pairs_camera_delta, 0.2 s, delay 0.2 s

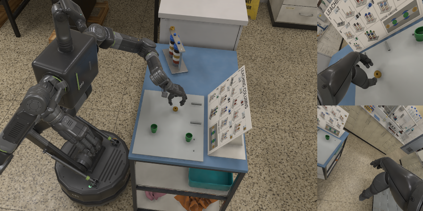R -268 127 1009, -4 65 76, 95 27 -18, 96, tips 15 -12 123, 21 106 124, 4 106 125, -13 107 122, -28 104 102. L 98 -13 1615, -4 65 76, -99 7 -10, 40, tips 15 -19 124, 24 -74 126, 6 -74 125, -10 -40 66, -21 -39 59. Base. Camera 1283, 3 -65 -76

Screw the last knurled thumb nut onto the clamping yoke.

R: position x=+0 y=+0 z=+0 rotation rx=-0.1 ry=+0.0 rz=+0.0 | L: position x=-1 y=+6 z=+10 grip=+1 thumb thumb_x=+0 thumb_y=+0 thumb_z=+0 middle middle_x=+0 middle_y=+0 middle_z=+0 ring ring_x=+0 ring_y=+0 ring_z=+0 little little_x=+1 little_y=+0 little_z=+0 | base forward=+0 left=+0 turn_left=+0.0
